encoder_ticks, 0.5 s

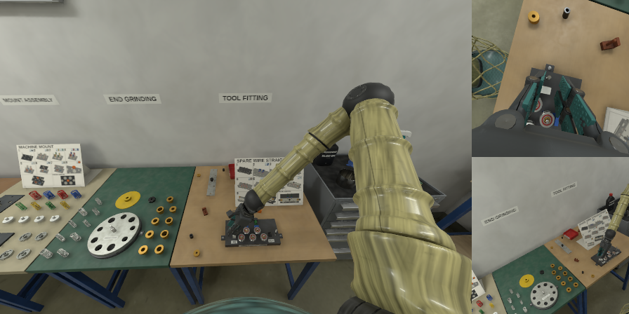R joints 119 36 23 130 -124 -17 32, 543 -137 970, 12 39 -91, 95 -31 0, 28. Torso joints 834. Base. Head -17 36. Camera 134 -26 1699, 78 -24 -58, -29 -96 0
3402,2463,2314,3531,641,1859,2414,28,834,0,0,2048,1853,2453

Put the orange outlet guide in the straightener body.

3423,2478,2330,3511,771,1680,2641,42,833,0,0,2048,1855,2453
